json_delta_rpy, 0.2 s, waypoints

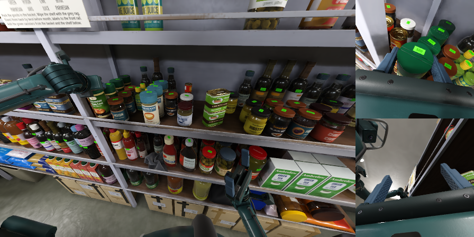R 358 -128 1114, 2 29 96, 84 -53 14, 105. L 537 454 1258, 79 44 -42, 49 -87 1, 66. Base. Head 10 35. Camera 116 16 1439, 81 14 -57, 17 -98 0

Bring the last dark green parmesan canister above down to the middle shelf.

{"right": {"position": {"x": -0.2, "y": 0.0, "z": 0.3}, "rotation": {"roll": -0.1, "pitch": -0.2, "yaw": -0.1}}, "left": {"position": {"x": 3.2, "y": -1.2, "z": -21.9}, "rotation": {"roll": 0.1, "pitch": 0.0, "yaw": -0.3}, "grip": 0.51}, "base": {"forward": -0.3, "left": 0.2, "turn_left": 0.1}, "head": {"pan": -0.5, "tilt": 0.5}}
